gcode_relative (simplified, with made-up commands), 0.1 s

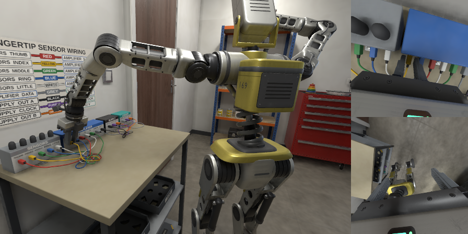R 291 -179 442, 0 0 -100, 0 -100 0, 110. L 221 736 52, 17 26 -95, 84 -55 0, 22. Base. Camera -596 424 388, 94 -20 -27, -20 -98 4

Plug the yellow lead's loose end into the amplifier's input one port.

T2 G91 G1 X-0.9 Y-1.7 Z6.9
